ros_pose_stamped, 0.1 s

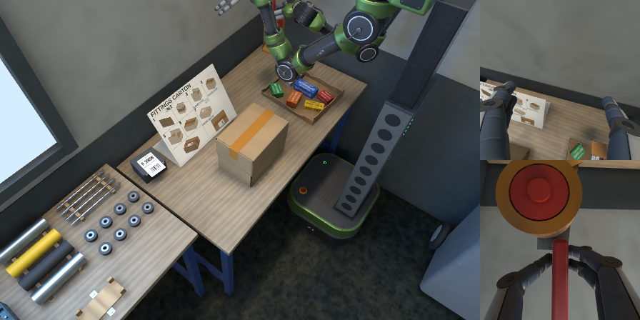R 590 -27 439, 89 2 -45, -7 99 -9, 16, tips 0 -17 145, 12 17 146, -12 15 146. L 663 201 567, 70 13 -71, 18 -98 0, 126, tips 0 75 145, 12 -74 147, -12 -74 147. Base. Camera -205 1258 1368, 35 -46 -82, -79 -61 1
right_pose: {position: {x: 0.5900, y: -0.0268, z: 0.4388}, orientation: {x: -0.054, y: 0.849, z: -0.021, w: 0.525}}
right_gripper: {position: 0.0157}
right_thumb: {thumb_x: 0.0000, thumb_y: -0.0167, thumb_z: 0.1450}
right_index: {index_x: 0.0115, index_y: 0.0174, index_z: 0.1459}
right_middle: {middle_x: -0.0115, middle_y: 0.0149, middle_z: 0.1461}
left_pose: {position: {x: 0.6628, y: 0.2014, z: 0.5671}, orientation: {x: -0.920, y: -0.082, z: -0.381, w: 0.034}}
left_gripper: {position: 0.1261}
left_thumb: {thumb_x: 0.0000, thumb_y: 0.0749, thumb_z: 0.1454}
left_index: {index_x: 0.0115, index_y: -0.0740, index_z: 0.1469}
left_middle: {middle_x: -0.0115, middle_y: -0.0742, middle_z: 0.1468}
base: {forward: 0.0000, left: 0.0000, turn_left: 0.000}

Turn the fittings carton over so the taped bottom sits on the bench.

right_pose: {position: {x: 0.5891, y: -0.0266, z: 0.4301}, orientation: {x: -0.055, y: 0.849, z: -0.022, w: 0.524}}
right_gripper: {position: 0.0010}
right_thumb: {thumb_x: 0.0000, thumb_y: 0.0110, thumb_z: 0.1308}
right_index: {index_x: 0.0115, index_y: -0.0068, index_z: 0.1355}
right_middle: {middle_x: -0.0115, middle_y: -0.0042, middle_z: 0.1383}
left_pose: {position: {x: 0.6627, y: 0.2009, z: 0.5582}, orientation: {x: -0.920, y: -0.082, z: -0.381, w: 0.034}}
left_thumb: {thumb_x: 0.0000, thumb_y: 0.0743, thumb_z: 0.1462}
left_index: {index_x: 0.0115, index_y: -0.0733, index_z: 0.1470}
left_middle: {middle_x: -0.0115, middle_y: -0.0742, middle_z: 0.1470}
base: {forward: 0.0000, left: 0.0001, turn_left: 0.000}
